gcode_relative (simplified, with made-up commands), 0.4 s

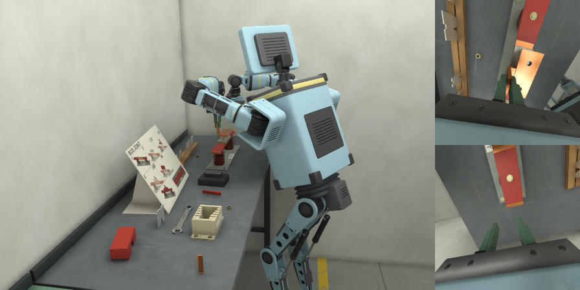R 543 -158 187, 0 1 -100, 86 52 1, 38. L 475 63 185, 0 -1 -100, -85 -52 0, 8. Base. Camera -1003 1587 724, 67 -68 -29, -72 -69 -4

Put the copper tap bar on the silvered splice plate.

T2 G91 G1 X7.9 Y5.1 Z-7.1 A0.0 B0.0 C0.0 S0.0
